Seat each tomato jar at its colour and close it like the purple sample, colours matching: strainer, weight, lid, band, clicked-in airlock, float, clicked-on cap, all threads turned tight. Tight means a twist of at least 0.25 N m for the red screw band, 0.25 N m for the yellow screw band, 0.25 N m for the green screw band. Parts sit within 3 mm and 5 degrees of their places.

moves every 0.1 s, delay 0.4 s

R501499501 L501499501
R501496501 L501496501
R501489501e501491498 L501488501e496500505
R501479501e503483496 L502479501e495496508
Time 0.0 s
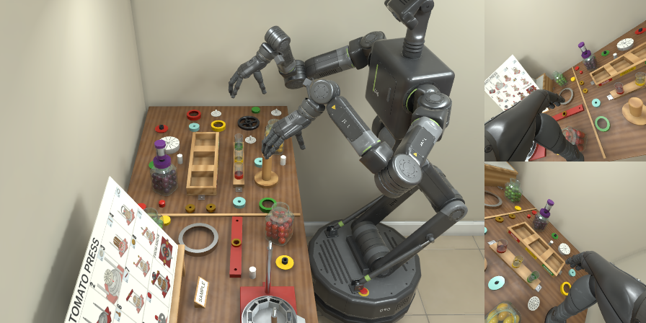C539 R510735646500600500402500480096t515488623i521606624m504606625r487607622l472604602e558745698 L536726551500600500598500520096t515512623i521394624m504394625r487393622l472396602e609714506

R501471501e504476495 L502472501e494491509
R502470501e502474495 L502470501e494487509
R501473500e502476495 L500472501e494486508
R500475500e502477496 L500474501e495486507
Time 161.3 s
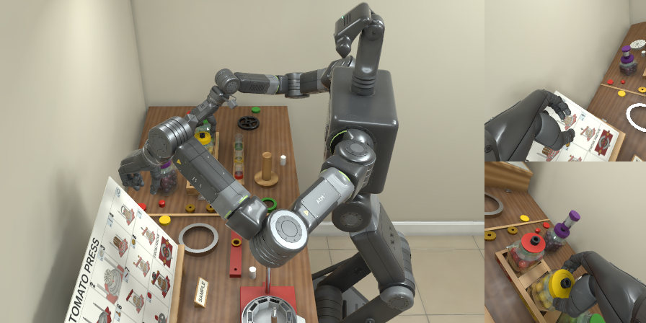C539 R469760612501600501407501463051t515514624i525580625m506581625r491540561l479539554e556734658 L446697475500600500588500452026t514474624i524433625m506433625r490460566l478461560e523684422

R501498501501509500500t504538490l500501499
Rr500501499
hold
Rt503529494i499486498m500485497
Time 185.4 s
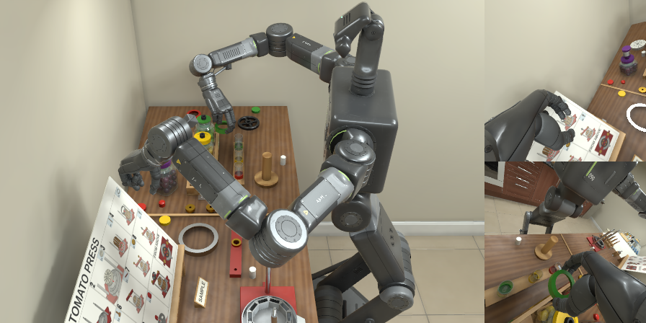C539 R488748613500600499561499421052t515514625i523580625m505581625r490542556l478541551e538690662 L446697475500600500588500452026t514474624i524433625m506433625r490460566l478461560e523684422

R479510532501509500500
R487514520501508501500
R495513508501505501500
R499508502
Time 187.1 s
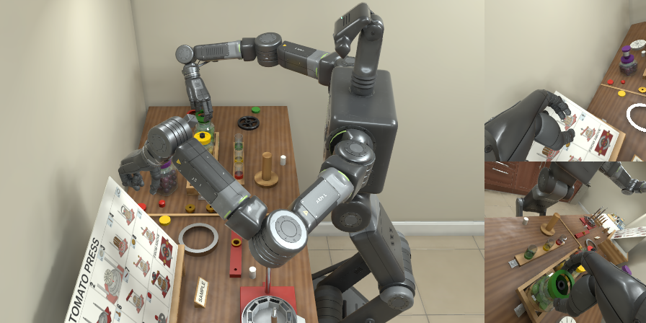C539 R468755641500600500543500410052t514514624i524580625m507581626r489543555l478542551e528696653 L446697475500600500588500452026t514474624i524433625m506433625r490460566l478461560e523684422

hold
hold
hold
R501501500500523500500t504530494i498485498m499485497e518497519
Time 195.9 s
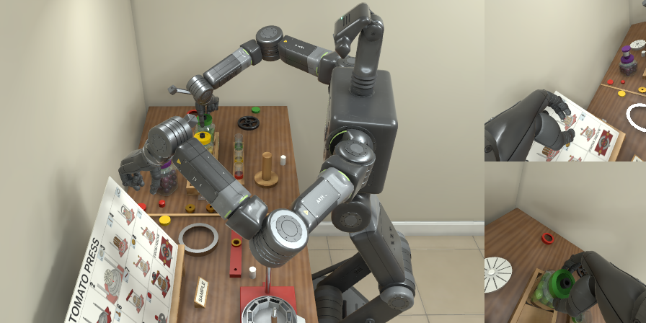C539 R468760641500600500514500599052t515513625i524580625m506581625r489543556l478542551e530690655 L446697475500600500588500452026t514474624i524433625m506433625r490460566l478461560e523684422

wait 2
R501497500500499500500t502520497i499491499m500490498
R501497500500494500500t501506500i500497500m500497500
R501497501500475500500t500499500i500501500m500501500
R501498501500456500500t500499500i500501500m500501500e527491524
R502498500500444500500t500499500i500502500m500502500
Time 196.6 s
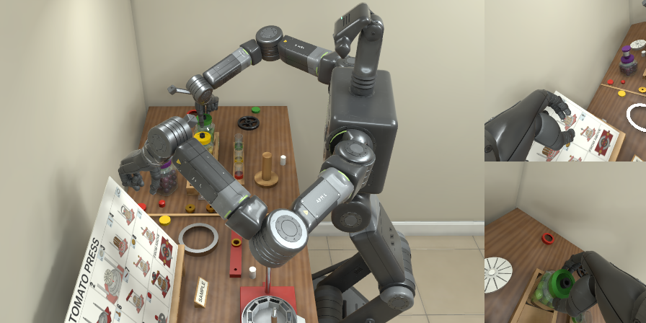C539 R468760641500600500514500599052t515513625i523581625m506581625r489543556l478542551e529690655 L446697475500600500588500452026t514474624i524433625m506433625r490460566l478461560e523684422

R503499500500440500500t499499500i500503500m500502500e542491531
R503501501499439500500t499497500i500503500m500504500
R502501501499440500500i500501500m500502500
R501500501500444500500m501500500r500499502l500499501e539499520
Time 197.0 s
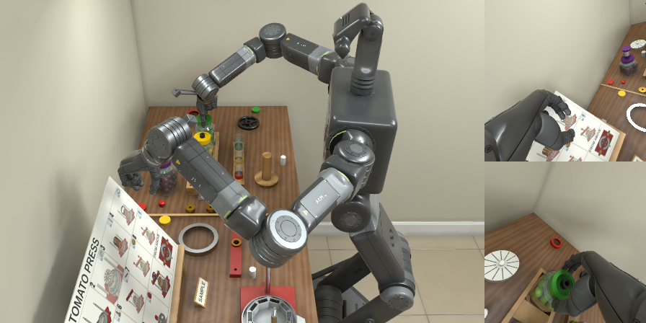C539 R468760641500600500484500599056t516511625i524581625m506582626r489543556l478542551e534688659 L446697475500600500588500452026t514474624i524433625m506433625r490460566l478461560e523684422

R501500500500448501500t500500499m500499500r500499504l501498503e529495513
R501500500499454500500t500501500l501497504 Le500502500
R502500500499461500500r500499506l501499505e514493505
R502500501499466500500t500501500
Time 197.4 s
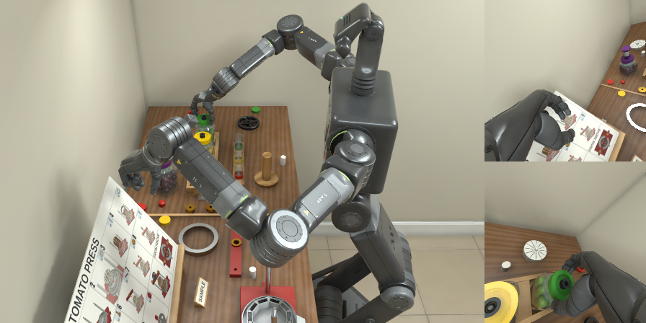C539 R468760641500600500418500558062t515508625i524584625m506585626r489543556l478542551e551686670 L446697475500600500588500452026t514474624i524433625m506433625r490460566l478461560e523684422

R501498501500469501500r500499505l500500503
R501499501500468500500r500500502
R500499500500468500500r500500502l500500502e499518501 Le500499500
R501499500500467500500e498525499
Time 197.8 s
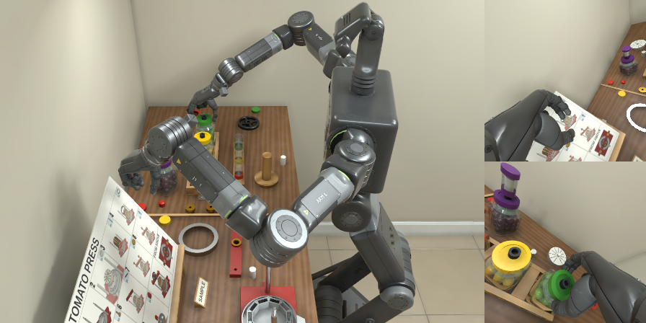C539 R468760641501600500400501498061t515508625i524584625m506585626r490541561l479539555e559685674 L446698475500600500588500452026t514474624i524433625m506433625r490460566l478461560e523684422

R502500500500466500500e493529497
R501499500500459501500e485530492 Le500502501
R501499499499451500500
R501500499499444500500
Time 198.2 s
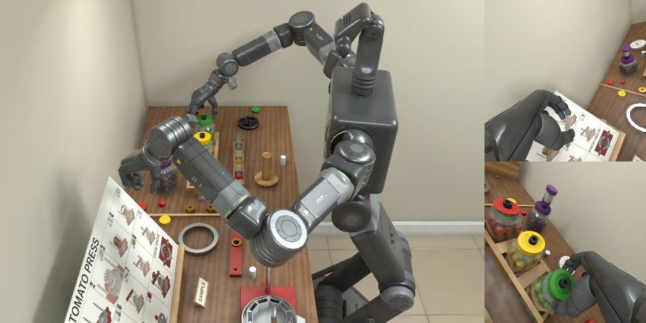C539 R468760641500600500410500457060t516509624i524584625m506585626r490540565l478539559e559686674 L446697475500600500588500452026t514474624i524433625m506433625r490460566l478461560e523684422

R500497499500441501500t499502500i500498500m500498500
R500498499500440501500t499505500i500495500m500495500
R501498499501441500500t500505500i500495500m500495500
R501498500501456500500t500505500i500499500m500495500
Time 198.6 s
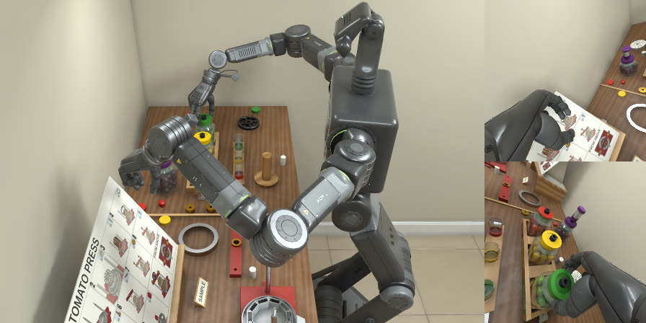C539 R468760641500600500437500423061t516509624i524584625m506585626r490540566l478539559e554697672 L446697475500600500588500452026t514474624i524433625m506433625r490460566l478461560e523684422

R501498500501477500500t500514499i499495500m500494499r500500499l501500499
R502498501501509500500t501531494i499486498m500487496r500500497l501500497e505496507
R502499502501535500500t503546486i498478496m500479493
R502499502501551500500i498478496r500500497l501500497
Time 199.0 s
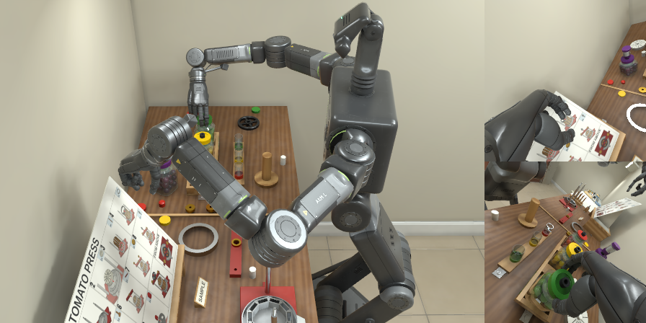C539 R468760641500600499519499402056t515511624i524582625m506581626r490540566l478539559e535701658 L446697475500600500588500452026t514474624i524433625m506433625r490460566l478461560e523684422

R501499501501555500500t505546484i498476495m500477493r500500497l501501498e549496536
R501499501500557500500l501501498
R501499500500557501500i497476495r500500497l500500498
R501498500500552501500t506544485i496477495l500500498
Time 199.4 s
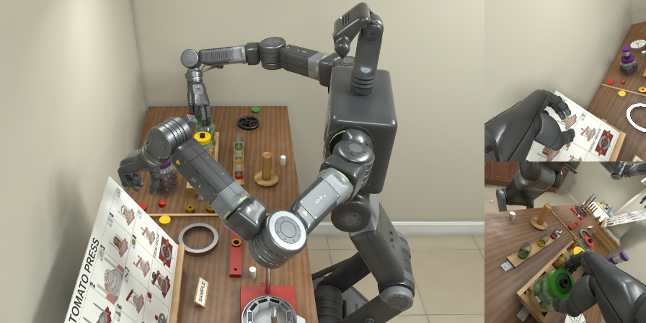C539 R468760641500600499526499403052t515513624i524581625m506580625r490540564l479539557e535700659 L446697475500600500588500452026t514474624i524433625m506433625r490460566l478461560e523684422

R501498500500545501500t505541488i497479496m499479494r500501497l500500498e527486513
R500498500500540501500t505537490i497480497m500481495l500501498
R501499500501538500500t504534491i498482497m500482495r500501498
R501499499500537500500t504532492i497483497m500484496r500501498l500501499
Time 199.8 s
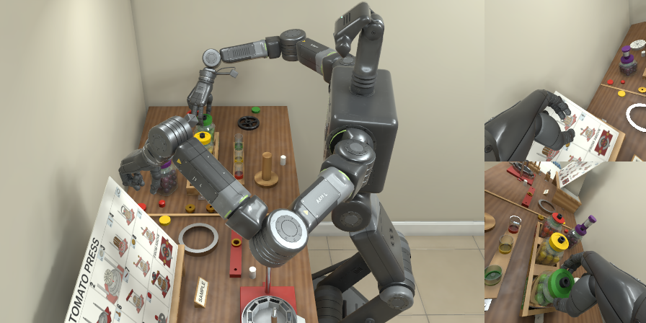C539 R468760641501600500455500411051t514514624i525580625m506580625r490540561l479540555e553699671 L446697475500600500588500452026t514474624i524433625m506433625r490460566l478461560e523684422

R501499499500537500500t503530493i498484498l500501499e504504501
R501499499500540500500t504533492i498483497r500501499e500515499
R500499499500544500500t504538490i498481497m500481495r500501499e494522496
R500499499500548500500t505541488i497479496m500480494
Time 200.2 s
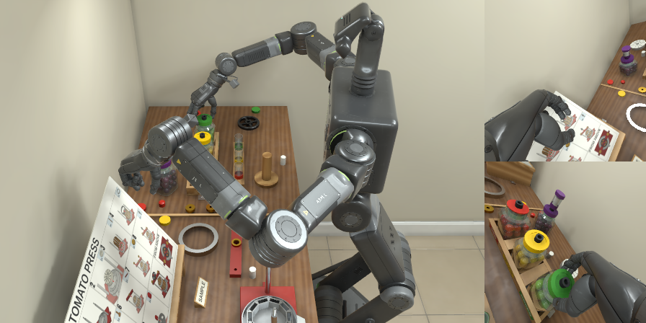C539 R468760641500600500410500457052t515514625i525581625m506580625r490541558l478541552e562694675 L446697475500600500588500452026t514474624i524433625m506433625r490460566l478461560e523684422

R500499500500552500500
R500498500501545500500
R500498500501528500500
R500498500
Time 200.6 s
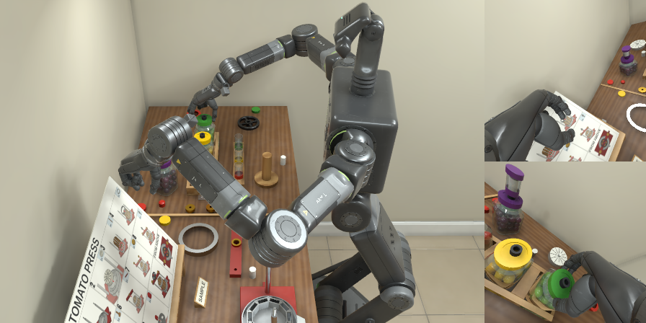C539 R468760641500600500400500508052t515513624i524580625m506580625r490542556l478542551e562698675 L446697475500600500588500452026t514474624i524433625m506433625r490460566l478461560e523684422

hold
hold
R500498500500511500500e490500495
R500498500500521500500
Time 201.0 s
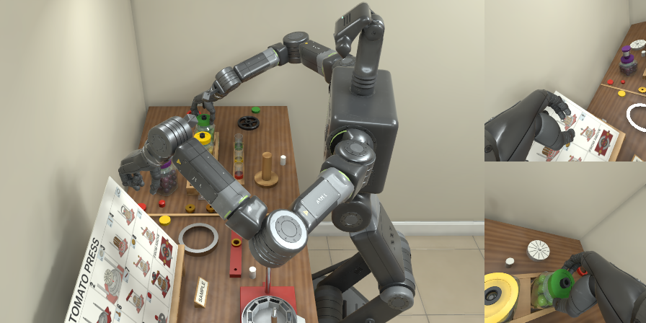C539 R468760641500600500420499560052t515513624i524580625m505580625r490543556l478542551e554702671 L446697475500600500588500452026t514474624i524433625m506433625r490460566l478461560e523684422

R500498499500519500500
hold
hold
hold
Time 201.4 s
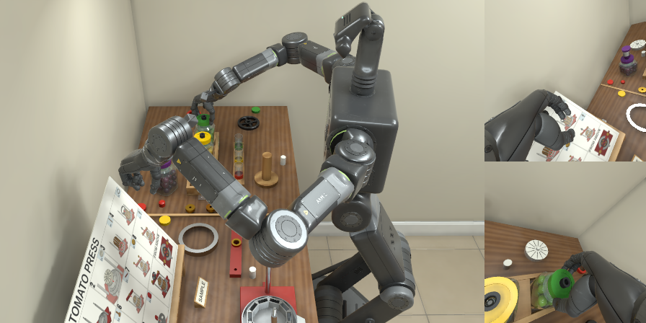C539 R468760641500600500424500565052t515513624i524580625m505580625r490543556l478542551e553702670 L446697475500600500588500452026t514474624i524433625m506433625r490460566l478461560e523684422

R500498500500512500500
R500498500500522500500
R500498500500519500500
R500498500501509500500
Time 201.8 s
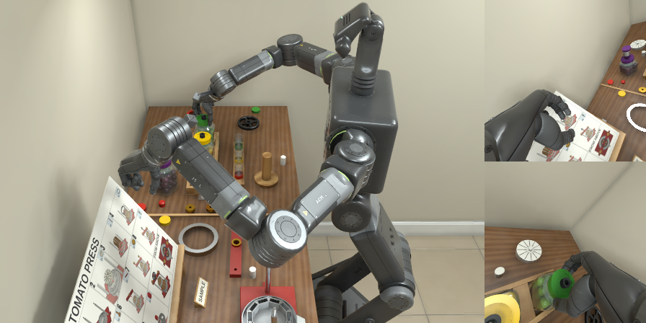C539 R468760641500600500435500576052t515513624i524580625m505580625r490543556l478542551e549703668 L446697475500600500588500452026t514474624i524433625m506433625r490460566l478461560e523684422

Re497497499
hold
hold
hold
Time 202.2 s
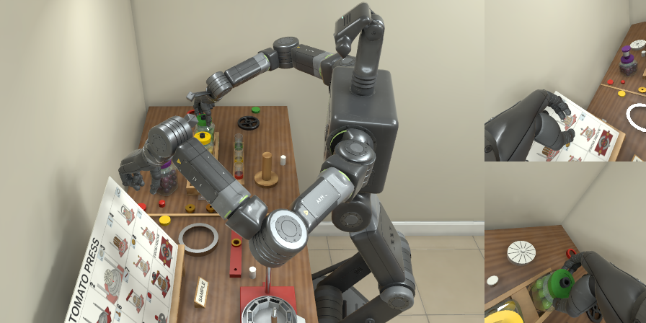C539 R468760641500600500451500587052t514513624i524580625m505580625r490543556l478542551e545704665 L446697475500600500588500452026t514474624i524433625m506433625r490460566l478461560e523684422

R500498500500512500500
R501498500500522500500
R501498500500519500500
hold
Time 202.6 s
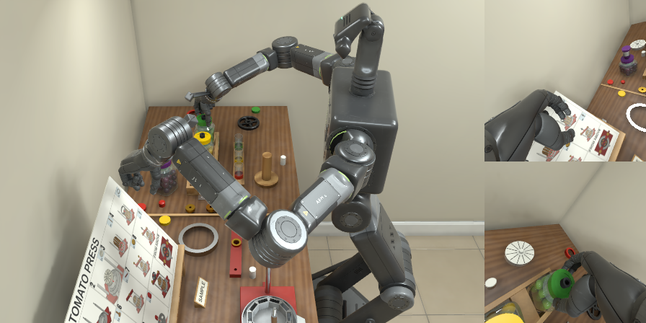C539 R468760641500600501453499588052t515513624i524580625m505580625r490543556l478542551e544704665 L446697475500600500588500452026t514474624i524433625m506433625r490460566l478461560e523684422

hold
hold
R501498500500512500500
R500498500500522500500
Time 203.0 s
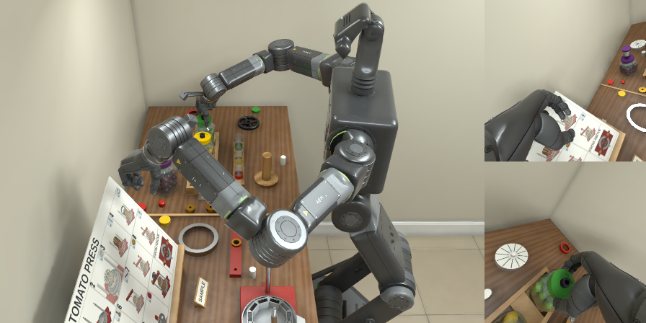C539 R468760641500600500471500596051t514513624i524580625m505580625r490543556l478542551e540705662 L446697475500600500588500452026t514474624i524433625m506433625r490460566l478461560e523684422

R500498500500519500500
hold
Rt509539489m500480495
Rt510538490i497481497m500481495
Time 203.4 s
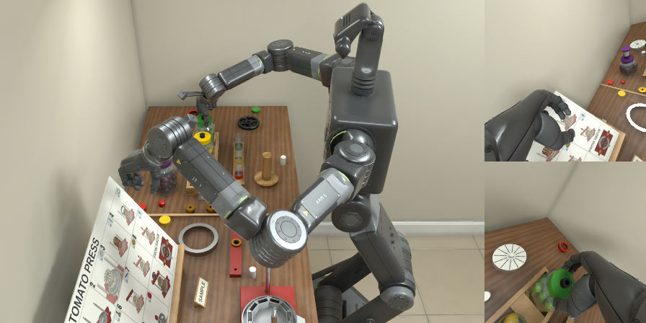C539 R468760641500600500476500597051t514513624i524580625m505580625r490543556l478542551e539706661 L446697475500600500588500452026t514474624i524433625m506433625r490460566l478461560e523684422

Rt511537490i497482497
R501498501500502500500t511536491m500482495
hold
R501498500500506500500t511535491i497483497
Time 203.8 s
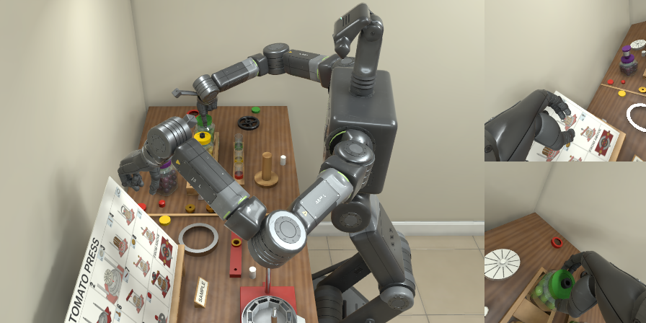C539 R468760641500600500492500600051t510514624i524580625m506580625r490543556l478542551e536707659 L446697475500600500588500452026t514474624i524433625m506433625r490460566l478461560e523684422

R501498501500509500500e494498495
Rt512535491
Ri497482497
hold
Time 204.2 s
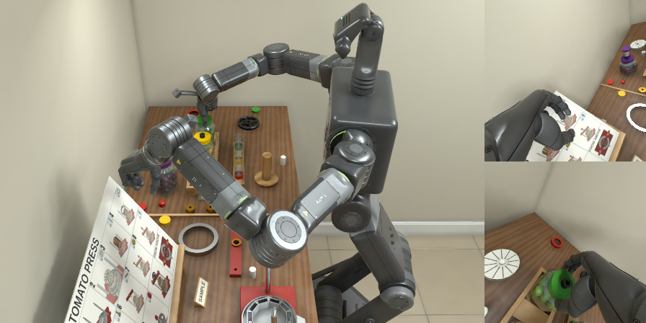C539 R468760641500600500492500600052t511514624i524580625m506580625r490543556l478542551e536707659 L446697475500600500588500452026t514474624i524433625m506433625r490460566l478461560e523684422

Rt514535491
hold
R501498500500504500500
R501498500500507500500t515535491i496483497m499483496e495497496
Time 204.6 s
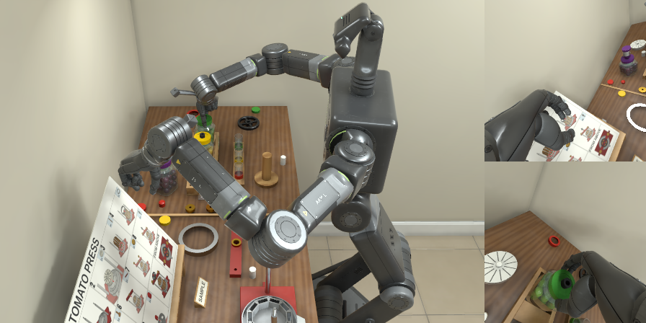C539 R468761641500600500498500600051t510514624i525580625m507580625r490543556l478542551e535706657 L446697475500600500588500452026t514474624i524433625m506433625r490460566l478461560e523684422

R501498500500508500500
hold
Rt515535491
hold
Rt516536490i496482497m499482495
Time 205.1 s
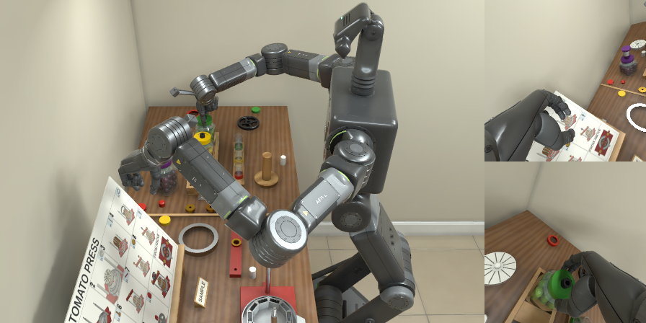C539 R468761641500600500501500600051t511514624i525580625m507580625r490543556l478542551e534706657 L446697475500600500588500452026t514474624i524433625m506433625r490460566l478461560e523684422

Rt512527494i497486498m499486497
Rt504509499i499495499m500495499
Rt499500500i500501500m500501500
Rt499499500
Rt500499500i500502500m500502500
Rt500499500i500502500m500502500
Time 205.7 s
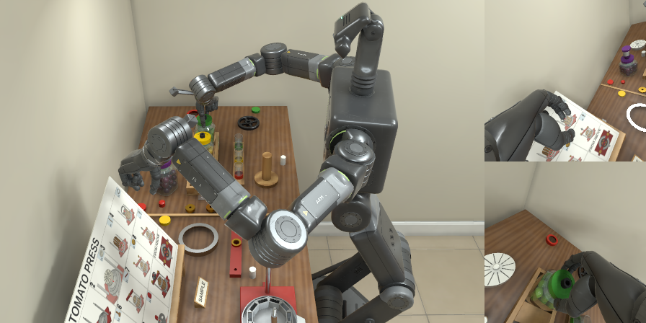C539 R468760641501600500504500600052t513513624i524580625m507581626r490543556l478542551e534706657 L446697475500600500588500452026t514474624i524433625m506433625r490460566l478461560e523684422

Rt501495500i500506500m500506500r500499501l500499501
Rt502494500i499507500m500507500r500497503
Rt502496500i499504500m500503500r500498506l501498505
Rt502500500i499500500m500499500l501499504
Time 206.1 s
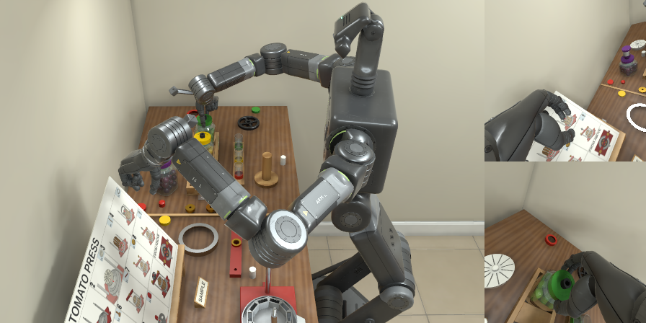C539 R468760641500600501506499600057t512510624i525582625m507583626r490543556l478542551e534706656 L446697475500600500588500452026t514474624i524433625m506433625r490460566l478461560e523684422

R501498501i500498500r500500503 L502499501
R501490501r500500502l501499503e498489501 L508498501500503500500
R501479501t501501500i500499500r500500502e498479503 L516498501500507500500
R501465500r500500502e498466504 L527505502500510500500
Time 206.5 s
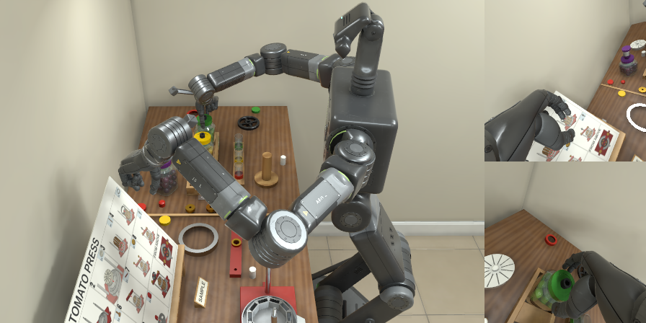C539 R468760641500600500506499600068t513505624i524588625m507589626r490540559l478540553e534706656 L446697475500600500588500452026t514474624i524433625m506433625r490460566l478461560e523684422

R502454500r500500502l500500502e498458503 L536515502500511500500
R501447500r500500502e499451500 L540524502500511500500
R502449500e499452498 L538528502501510500500
R501457500e501459497 L528526502501509500500
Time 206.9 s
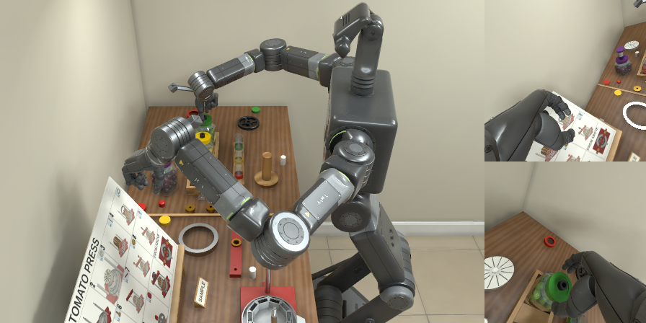C539 R468755641500600500506499600065t515507624i524586625m507587626r490540563l479539558e533702657 L449697475500600500585500447026t514474624i524433625m506433625r490460566l478461560e524684421

R501470500e502471497 L517520502500508500500
R500483501e501485498 L507510501500505500500
Re500494499
R501499502500501500500
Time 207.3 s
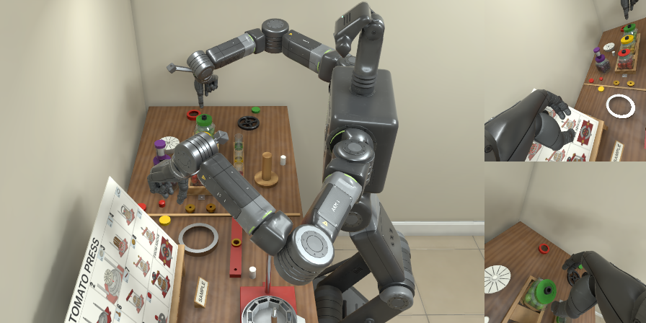C539 R468736641500600501506499600065t515507624i524586625m507587626r490540566l479539559e533684658 L464707476500600500577500436026t514474624i524433625m506433625r490460566l478461560e535687414

R501500501 L501499501
hold
hold
hold
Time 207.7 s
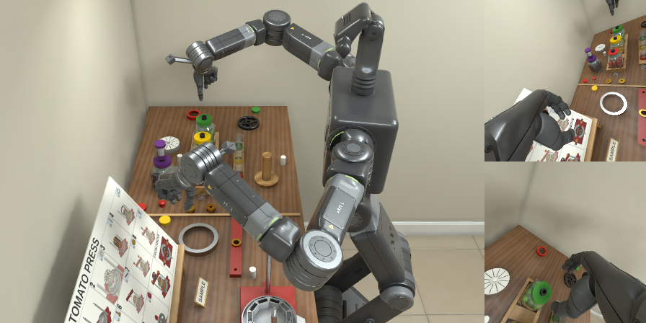C539 R468730641500600500506500600065t515507624i524586625m507587626r490540566l479539559e533677657 L466711476500600500573500431026t514474624i524433625m506433625r490460566l478461560e539689412

R502500500 L502498501
hold
hold
hold
B500499501
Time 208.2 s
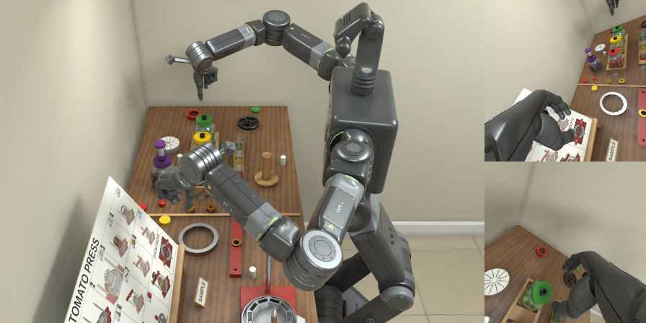C539 R468730641500600501507499600065t515507624i524586625m507587626r490540566l479539559e533677657 L466711476500600500573500431026t514474624i524433625m506433625r490460566l478461560e539689412

B500495511
B501487529
B502479546
L502498505 B502476551
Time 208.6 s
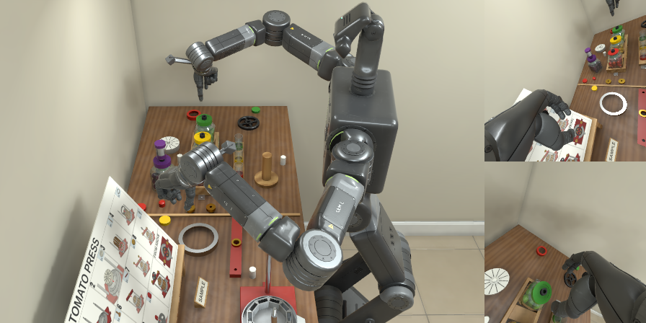C539 R468731641500600501507499600065t515507624i524586625m507587626r490540566l479539559e533677657 L467711476500600500573500431026t514474624i524433625m506433625r490460566l478461560e539689412

B502479545
B501487527
R501499497
hold
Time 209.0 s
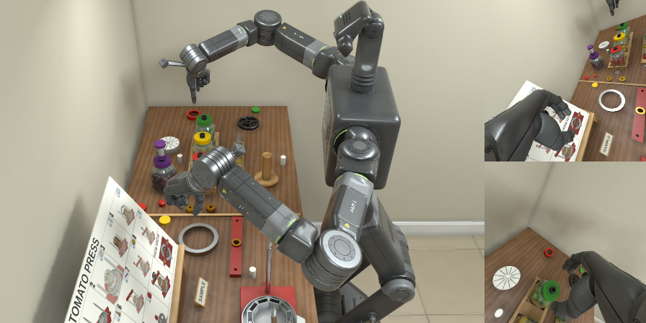C539 R462730636500600501500499600065t515507624i524586625m507587626r490540566l479539559e526677658 L472711472500600501577500437026t514474624i524433625m506433625r490460566l478461560e549689414

hold
hold
hold
hold
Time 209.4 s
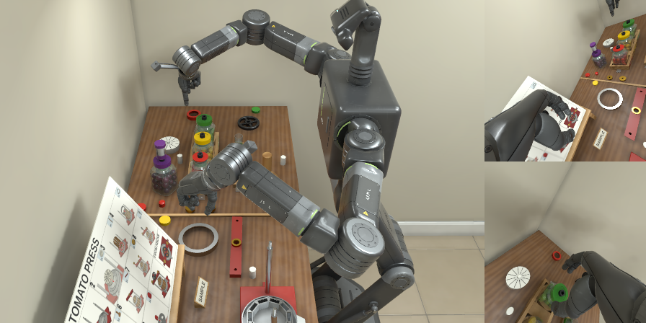C539 R454731634500600500491500600065t515507624i524586625m507587626r490540566l479539559e516677658 L479711471500600500583500444026t514474624i524433625m506433625r490460566l478461560e561689418

hold
hold
L501499499
hold
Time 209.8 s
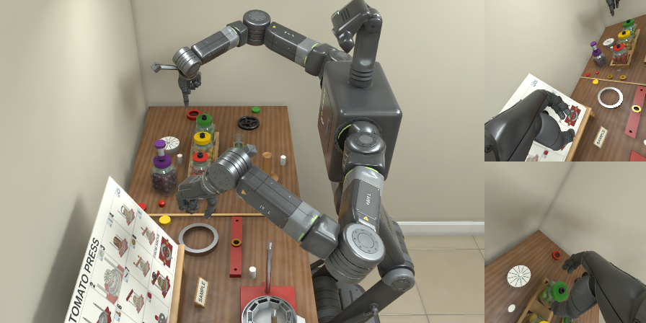C539 R455731632500600501491499600065t515507624i524586625m507587626r490540566l479539559e516677658 L479711469500600501583500444026t514474624i524433625m506433625r490460566l478461560e561689417

hold
B500502495
B500507482
B500513469
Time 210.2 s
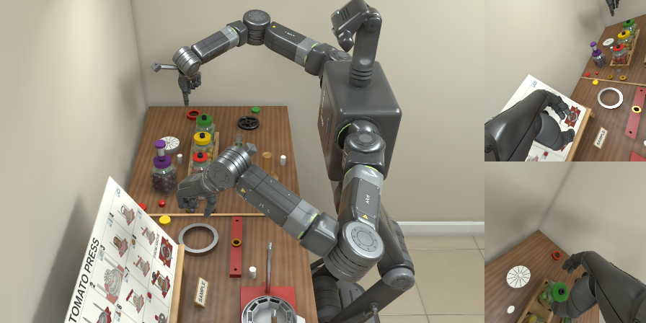C539 R455731632500600501491499600065t515507624i524586625m507587626r490540566l479539559e516677658 L479711470500600500583500444026t514474624i524433625m506433625r490460566l478461560e560689417

B500514465
B499510476
hold
hold
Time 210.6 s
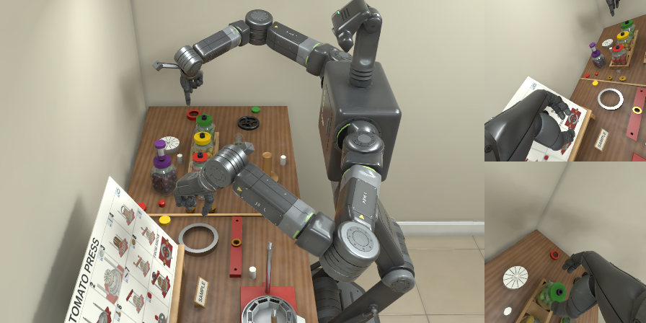C539 R457731635500600500494500600065t515507624i524586625m507587626r490540566l479539559e518677658 L476711472500600500581500441026t514474624i524433625m506433625r490460566l478461560e558689417

hold
hold
hold
hold
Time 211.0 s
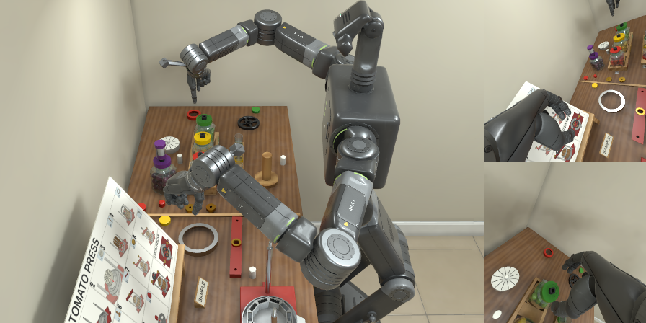C539 R462730637500600501500499600065t515507624i524586625m507587626r490540566l479539559e526677658 L472711473500600501577500437026t514474624i524433625m506433625r490460566l478461560e549689415

hold
hold
hold
hold
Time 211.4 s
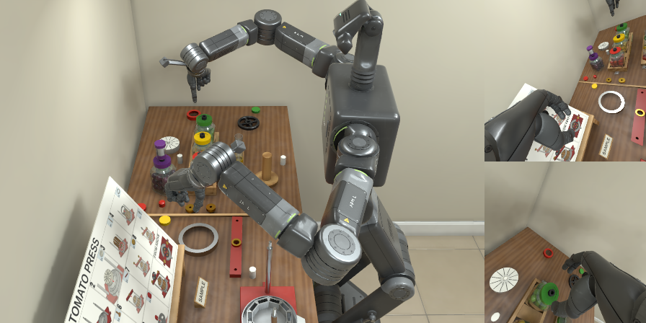C539 R462731639500600500500500600065t515507624i524586625m507587626r490540566l479539559e526677659 L472711474500600500577500437026t514474624i524433625m506433625r490460566l478461560e549689415

B500500498
B500500488
B500500474
B500500465
